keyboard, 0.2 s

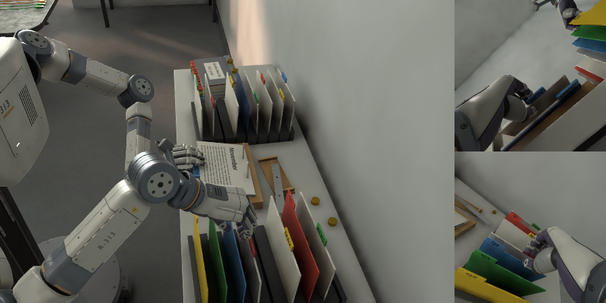R 14 618 491, 17 98 3, 97 -18 17, 10, tips 15 34 124, 21 59 126, 4 59 125, -12 60 121, -28 62 109. L -74 747 807, 100 0 7, -2 98 19, 10, tips 16 -35 125, 21 -61 126, 4 -60 125, -12 -58 121, -27 -57 109. Base. Camera 818, 0 65 76, 100 0 0

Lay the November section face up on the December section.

L> a11 f3 s2 z5 thumb -1 1 0 index 0 1 -1 little 1 -1 0
